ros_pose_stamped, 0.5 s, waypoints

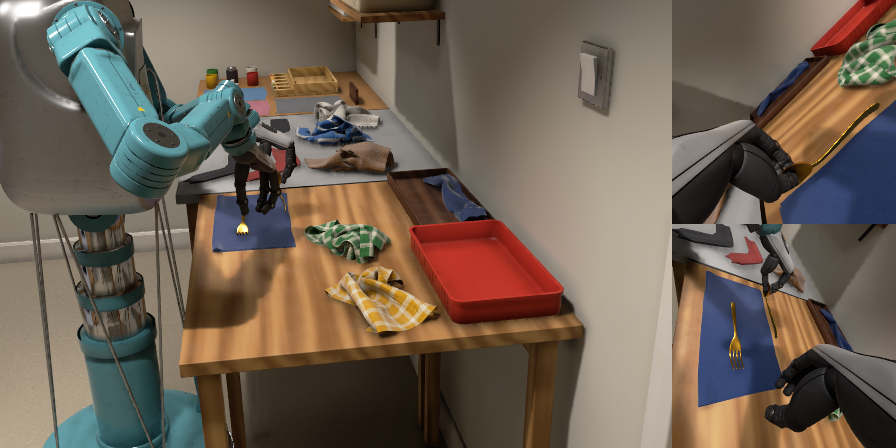R 319 -186 99, -15 -11 -98, 79 58 -19, 26, tips 15 27 125, 21 67 126, 4 67 125. L 408 98 63, 6 0 -100, -99 9 -6, 0, tips 16 -38 123, 21 -51 125, 4 -49 124. Base. Camera 225 -1583 603, 17 92 -37, 98 -19 -3
right_pose: {position: {x: 0.3187, y: -0.1864, z: 0.0989}, orientation: {x: -0.449, y: -0.889, z: 0.084, w: 0.043}}
right_gripper: {position: 0.0255}
right_thumb: {thumb_x: 0.0155, thumb_y: 0.0267, thumb_z: 0.1247}
right_index: {index_x: 0.0211, index_y: 0.0672, index_z: 0.1258}
right_middle: {middle_x: 0.0037, middle_y: 0.0671, middle_z: 0.1250}
left_pose: {position: {x: 0.4079, y: 0.0975, z: 0.0628}, orientation: {x: -0.673, y: 0.739, z: -0.021, w: 0.020}}
left_gripper: {position: 0.0000}
left_thumb: {thumb_x: 0.0156, thumb_y: -0.0380, thumb_z: 0.1229}
left_index: {index_x: 0.0211, index_y: -0.0514, index_z: 0.1248}
left_middle: {middle_x: 0.0038, middle_y: -0.0492, middle_z: 0.1245}
base: {forward: 0.0000, left: 0.0000, turn_left: 0.000}

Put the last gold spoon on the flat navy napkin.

right_pose: {position: {x: 0.3187, y: -0.1865, z: 0.0990}, orientation: {x: -0.449, y: -0.889, z: 0.084, w: 0.042}}
right_gripper: {position: 0.0258}
right_thumb: {thumb_x: 0.0156, thumb_y: 0.0258, thumb_z: 0.1244}
right_index: {index_x: 0.0211, index_y: 0.0675, index_z: 0.1257}
right_middle: {middle_x: 0.0038, middle_y: 0.0672, middle_z: 0.1249}
left_pose: {position: {x: 0.3635, y: 0.0978, z: 0.0589}, orientation: {x: -0.679, y: 0.734, z: -0.018, w: 0.017}}
left_thumb: {thumb_x: 0.0158, thumb_y: -0.0562, thumb_z: 0.1151}
left_index: {index_x: 0.0199, index_y: -0.0393, index_z: 0.1195}
left_middle: {middle_x: 0.0045, middle_y: -0.0429, middle_z: 0.1212}
base: {forward: 0.0000, left: -0.0001, turn_left: 0.000}
